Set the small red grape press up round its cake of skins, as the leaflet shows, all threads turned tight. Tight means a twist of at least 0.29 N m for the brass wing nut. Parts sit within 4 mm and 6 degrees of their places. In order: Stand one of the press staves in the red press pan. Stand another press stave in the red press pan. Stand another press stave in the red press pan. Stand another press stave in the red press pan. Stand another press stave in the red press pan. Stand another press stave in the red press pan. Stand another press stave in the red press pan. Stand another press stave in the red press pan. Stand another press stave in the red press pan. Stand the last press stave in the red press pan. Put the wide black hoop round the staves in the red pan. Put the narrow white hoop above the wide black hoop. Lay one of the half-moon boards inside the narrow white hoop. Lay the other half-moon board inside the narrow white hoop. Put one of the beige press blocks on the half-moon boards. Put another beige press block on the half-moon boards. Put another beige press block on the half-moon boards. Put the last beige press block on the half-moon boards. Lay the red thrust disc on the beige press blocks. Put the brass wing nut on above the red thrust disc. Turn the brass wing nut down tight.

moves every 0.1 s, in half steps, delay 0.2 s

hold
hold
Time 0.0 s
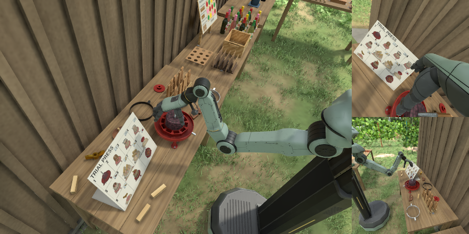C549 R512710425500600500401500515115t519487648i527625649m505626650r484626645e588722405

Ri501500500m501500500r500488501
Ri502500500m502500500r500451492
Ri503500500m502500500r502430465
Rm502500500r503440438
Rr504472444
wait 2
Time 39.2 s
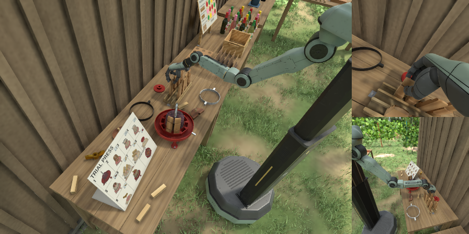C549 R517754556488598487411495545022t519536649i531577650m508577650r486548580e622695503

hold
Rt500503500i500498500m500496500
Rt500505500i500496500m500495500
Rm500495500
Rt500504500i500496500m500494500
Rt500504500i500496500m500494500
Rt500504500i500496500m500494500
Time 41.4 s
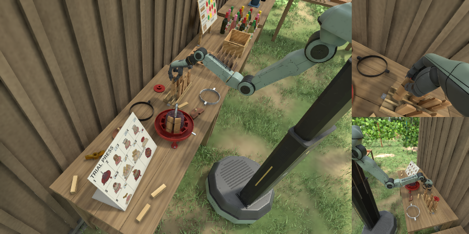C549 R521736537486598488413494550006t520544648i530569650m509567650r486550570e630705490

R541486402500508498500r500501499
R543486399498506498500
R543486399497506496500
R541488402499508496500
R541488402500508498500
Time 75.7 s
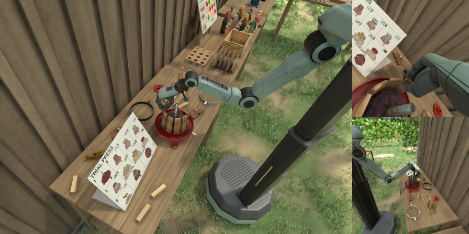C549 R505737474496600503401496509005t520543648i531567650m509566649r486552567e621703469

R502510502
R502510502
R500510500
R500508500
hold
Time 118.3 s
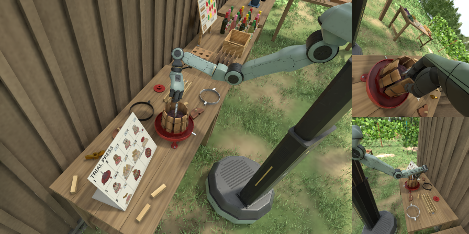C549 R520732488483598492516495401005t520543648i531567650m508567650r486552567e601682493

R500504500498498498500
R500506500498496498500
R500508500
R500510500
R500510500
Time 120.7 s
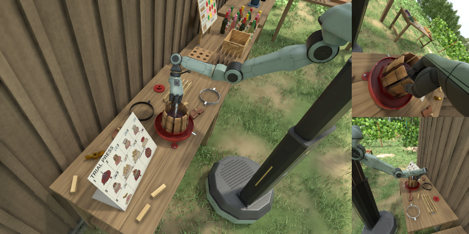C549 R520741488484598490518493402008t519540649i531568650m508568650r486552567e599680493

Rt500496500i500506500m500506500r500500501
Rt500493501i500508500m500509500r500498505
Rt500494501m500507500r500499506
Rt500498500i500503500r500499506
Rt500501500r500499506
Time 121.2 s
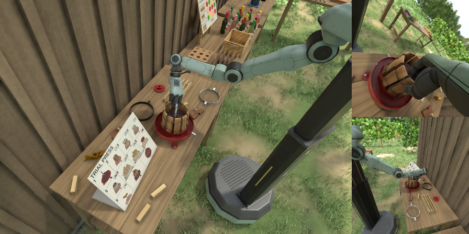C549 R520741488484598490518493402018t519537648i531574650m508574650r486551569e599680493

Rr500499505
R500488502r500498505
R500470502
R503456504500502500500
R506454511500508498500
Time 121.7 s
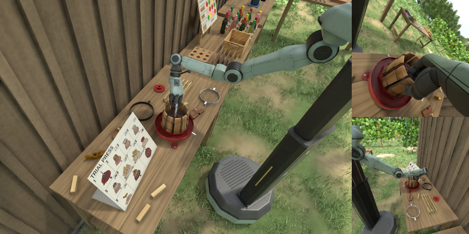C549 R520740488484598490518493402022t519535649i531576650m508577650r486549578e599680493

R510462527500518498500
R512478543499526496500
R516492554499532496500
R516502558499534496500
R516512558501536496500
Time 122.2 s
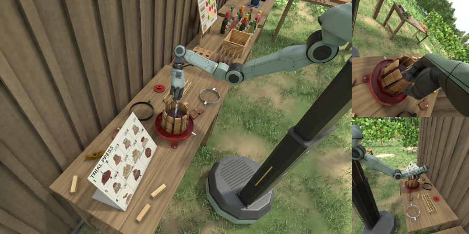C549 R522730496485599493502493400022t519536649i531576650m508577650r486548580e604684497

R514516559501536496500
R514520557499536496500
R514522559500536498500
R516524558502536498500
R516522558501534496500
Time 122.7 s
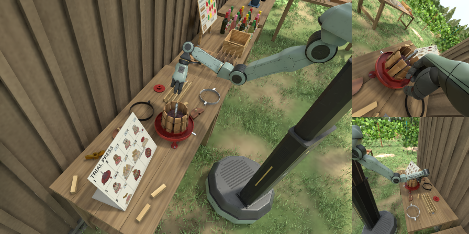C549 R526733511487599497470494405022t519536649i531576650m508577650r486548580e611688501

R516524556499534496500
R514524559500536498500
R514524559500536498500
R514524559499536496500
R514524559499536496500
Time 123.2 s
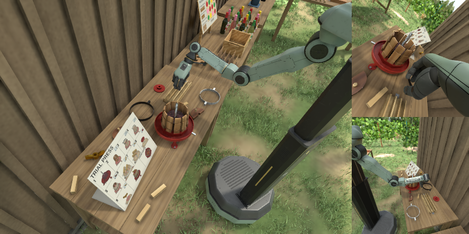C549 R530740528490600501440495421022t519536649i531576650m508577650r486548580e619693505

R514524557500536498500
R514524557498536498500
R514524557498534498500
R516526558500534498500
R516526558500536498500
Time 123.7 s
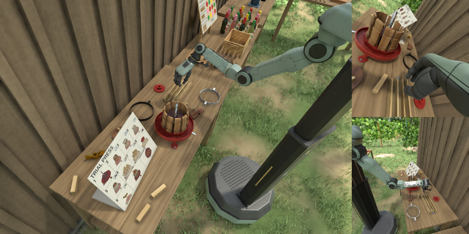C549 R534746544494600501416496447022t519536649i531576650m508577650r486548580e625695508

R514524559498536498500
R514524559498536498500
R514524559498536498500
R514524559498534498500
R514524559498534500500
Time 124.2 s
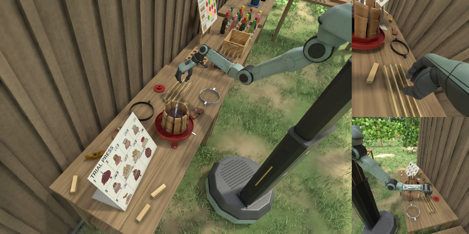C549 R538754561497600500402497479022t519536649i531576650m508577650r486548580e628695511

R514524559498536500500
R514524557498536498500
R513522553500532500500
R510518545500528500500
R509514533500520500500
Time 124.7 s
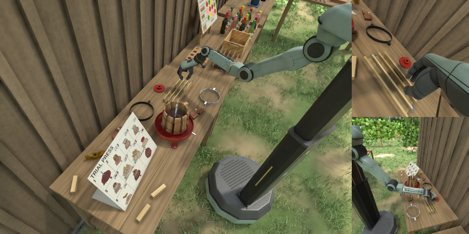C549 R542761577498600497401498513022t519536649i531576650m508577650r486548580e630693516

R505508520500512500500
hold
hold
hold
hold
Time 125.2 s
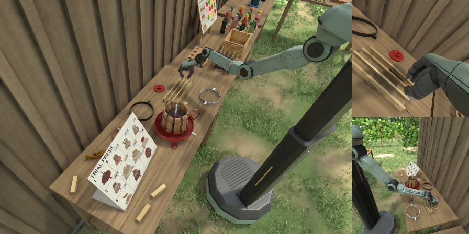C549 R543764585497600496404498529022t519536649i531576650m508577650r486548580e630691518

hold
Rt500499500i500503501m500499499
Rt500489502i499515503m499491493
Rt500472503i496531503m498478472
Rt501461500i492539499m499479455
Rt501463497i493532496m500488454
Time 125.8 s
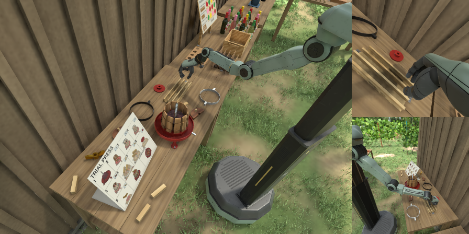C549 R543764585497600497404498529036t519524651i530592653m507566640r486548580e630691518

Ri495518496m501496473
Ri496507497m501499486
Rm501499493
hold
hold
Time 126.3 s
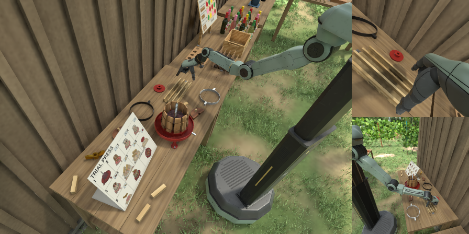C549 R543764585497600497404498529080t520488648i520621650m508552591r486548580e630691518

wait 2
B499500502
B494500511
B486500525
B479499538
R499494492 B474499547
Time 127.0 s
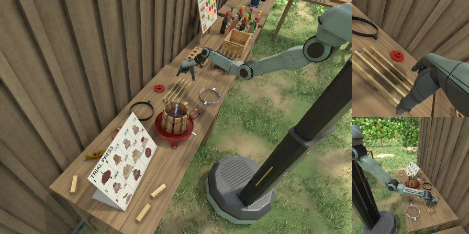C549 R542764583497600496404498528079t520488648i520620650m508552590r486548580e629691517

B470499552
B469499554
B471499552
B475499545
B481499535
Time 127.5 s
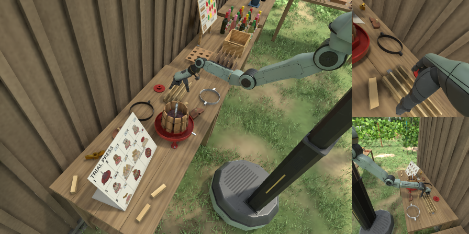C549 R529764542498600496401498510079t520488648i520620650m508552590r486548580e626691494

B488500521
R499502504 B496500508
R501504508 B507500505
B519500511
B530500519
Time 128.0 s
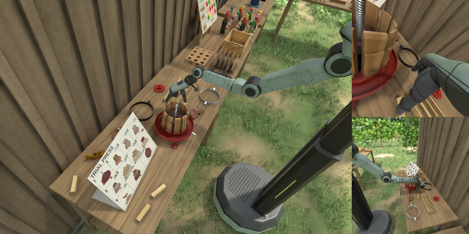C549 R524764517498600497400498499079t520488648i520620650m508552590r486548580e627691479

R494504499 B539501526
B547501532
B552501534
B554502536
B553502537
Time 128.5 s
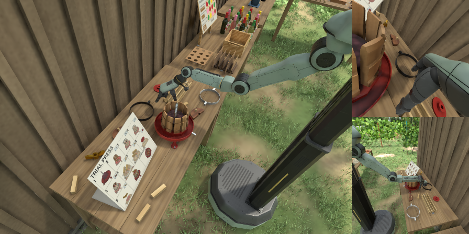C549 R504764514499600496400498491079t520488648i520620650m508552590r486548580e609691485

R499500497 B550501533
B544501528
B536501525
B526501518
R504496502 B514500509
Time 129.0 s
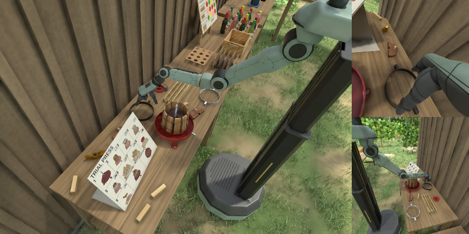C549 R472764505500600496403499478079t520488648i520620650m508552590r486548580e580691490

hold
hold
hold
hold
hold
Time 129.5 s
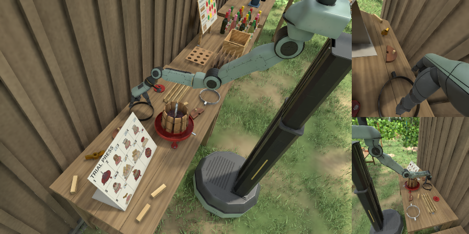C549 R464764502499600496403498474079t520488648i520620650m508552590r486548580e572691490

hold
hold
hold
hold
hold
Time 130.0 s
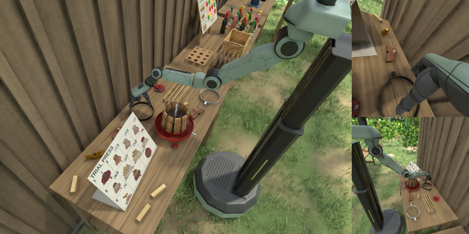C549 R464764502499600496403498474079t520488648i520620650m508552590r486548580e572691490

hold
hold
hold
hold
hold
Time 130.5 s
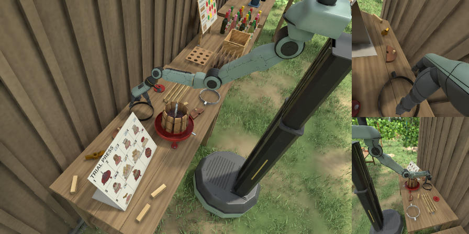C549 R464764502499600496403498474079t520488648i520620650m508552590r486548580e572691490

hold
hold
R501500503t499503501i499501500
R506496511500508500500t499507501i499498500
R511492520498516499500t500511501i500494500
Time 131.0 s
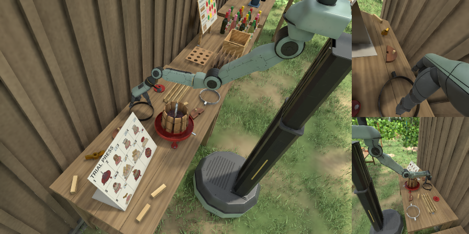C549 R464764502499600496403498474079t520488648i520620650m508552590r486548580e572691490

R515496531498522499500t500512500i500491500
R518502543498528499500t500511500i500491500
R521504546496532498500t500510500i500490500
R521506546496532498500t500510500i500490500
R519508546498532499500t500511500i500490500
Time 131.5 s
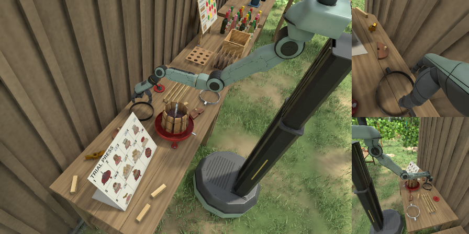C549 R468764512499600494400499497056t520505649i519608650m508552590r486548580e579696491

R521512546498532499500t500510500i500490500
R521514546497532501500t500509500i500489500
R522516545497532501500t500509500i500489500
R521520542498528499500t500509500i501489500
R515522535498524499500t500510500i500493500
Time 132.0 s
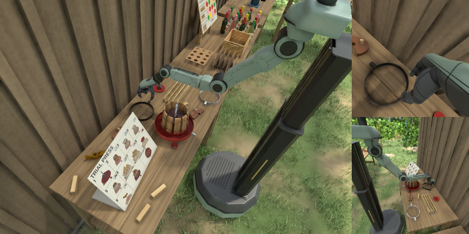C549 R473766523497600491403499525035t520518649i519592650m508552590r486548580e583699492

R511526525500518500500t500510500i500494500
R506526516500512500500t500500499i500496499
R503516508t501507498i502487498m500500498r500500498
Rt500501500i500497500m500501500r500500501
Rt500503500i500498500r500501500
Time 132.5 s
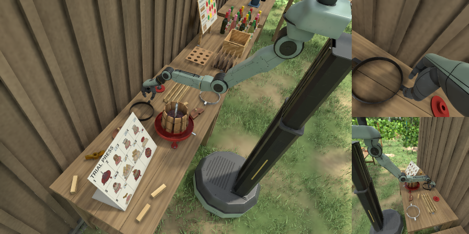C549 R476773531496599490409500542017t520529648i521579650m508552589r486548579e585699493

Rt500511498i501492498m500500498r500501498
Rt499500500i500502500m500500501r500500501
Rr500499501
Rt500495502
Rt500498501
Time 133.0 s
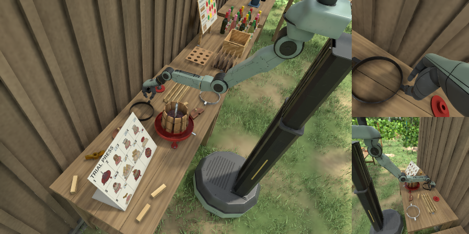C549 R476773531496599490409500542008t520536648i521575649m508552589r487549579e585700493

R500502500
R501516498
R501532498
R500540500
R500540500502500501500
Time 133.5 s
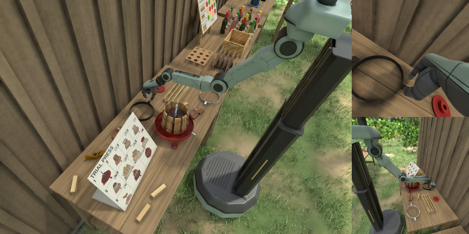C549 R476776531496599490409500542015t519532649i521579650m508553590r486548580e585699493

R500536500
R500530500
R500516500
hold
hold
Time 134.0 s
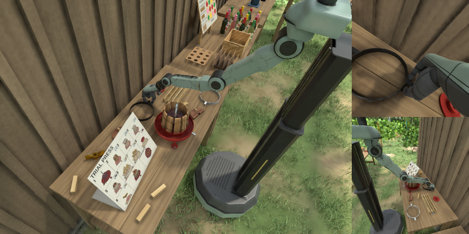C549 R476785531496599491409500542015t519532649i521579650m508553590r486548580e581696495

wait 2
Rt500505500i500498501
Rt500507500i500497501
Ri500495500
Rt500505500i500493500
Rt500505500i501493500
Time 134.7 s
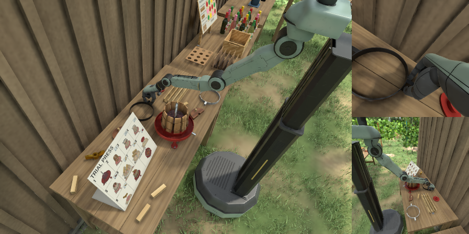C549 R476786531495599491409500542009t519537649i521577651m508553590r486548580e581696495

Rt500505500i501494500
Rt500505500i500497500
Rt500506498i501492498m500500499r500500499
Rt501512495i502486495m500499496r500500497
Rt502517494i503481493r500500496
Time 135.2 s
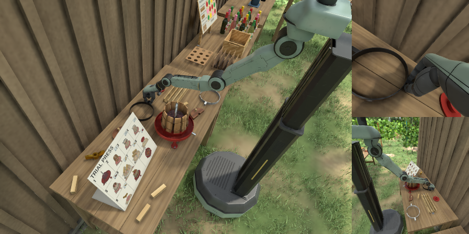C549 R476785531495599491409500542001t519542650i521572651m508553590r486548580e581696495

R498486499m500500496
R497462497t502518494m500500496r500500496
R496440489m500500496
R494424484m500500496r500500497
R490420478t502517495m500500496r500501497
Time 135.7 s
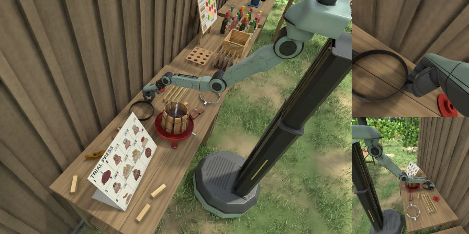C549 R476780530495599491409500542000t520542649i521569650m508552584r487548574e583698494

R485420474
R483424469m500500496r500501497
R479428462
R478432455t502517494m500501497r500501497
R476436450
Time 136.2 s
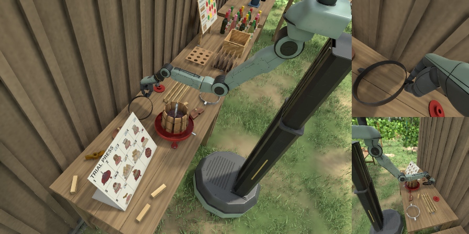C549 R472757522495600491409499542000t520542649i521569650m508553578r486549570e585701488

R473442447
R471448441m500501499r500502499
R470454439
R469456436
R470454439
